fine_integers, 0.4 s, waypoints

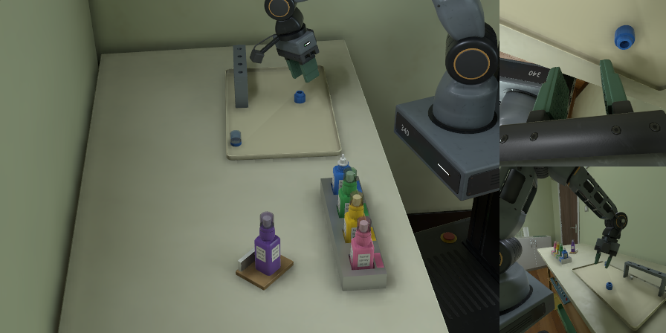R 374 -201 109, -24 15 -96, 24 -95 -21, 38. Base. Camera 1086 1373 1082, -27 -76 -58, -93 36 -3
37403,-20127,10892,-29127,-3886,3312,3844,0,0,0

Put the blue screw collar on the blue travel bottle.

36657,-24563,5434,-30313,-7976,172,3843,0,0,3
